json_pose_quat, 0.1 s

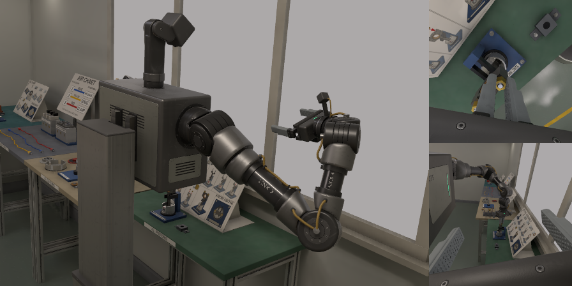R 323 -315 618, 10 99 -7, 94 -7 33, 110. L 451 413 171, 0 0 -100, -89 -46 0, 13. Base. Camera -778 -1217 920, 64 72 -26, 75 -65 6
{"right": {"position": [0.323, -0.315, 0.618], "rotation": [0.365, -0.452, -0.575, -0.576], "gripper": 0.110}, "left": {"position": [0.451, 0.413, 0.171], "rotation": [0.001, -0.856, 0.518, 0.000], "gripper": 0.013}, "base": [0.000, 0.000, 0.000]}

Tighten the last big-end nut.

{"left": {"position": [0.450, 0.413, 0.171], "gripper": 0.023}}
